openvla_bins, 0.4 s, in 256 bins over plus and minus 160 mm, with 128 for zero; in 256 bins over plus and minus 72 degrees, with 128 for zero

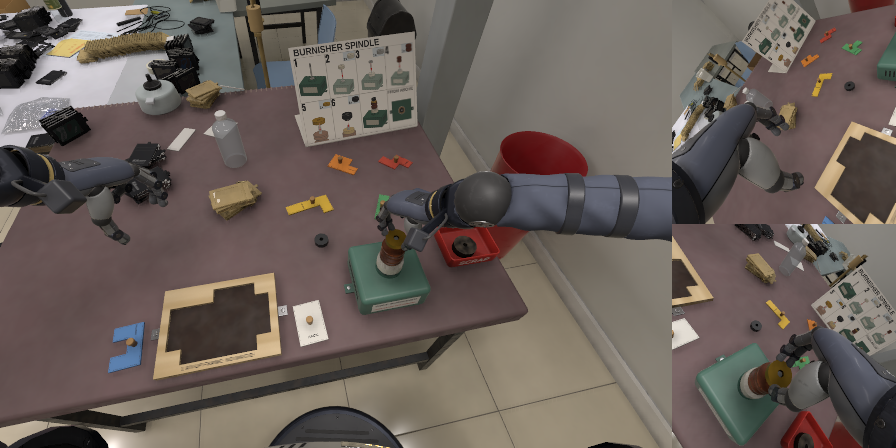R 120 25 616, 0 60 80, -61 -64 47, 33, tips 16 23 124, 24 71 125, 6 71 125, -10 43 56, -22 41 51. L -309 -11 495, 1 60 80, -32 76 -56, 64, tips 15 -7 125, 24 -86 126, 6 -86 125, -10 -40 66, -22 -39 60. Base. Head 2 53. Camera 712, 0 -60 -80

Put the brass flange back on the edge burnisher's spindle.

128 132 134 128 128 128 48 128 128 128 128 128 128 128 128 128 128 128 128 128 128 128 128 128 128 128 128 128 171 128 128 128 128 128 128 128 128 128 128 128 128 128 128 128 128 128 128 128 128
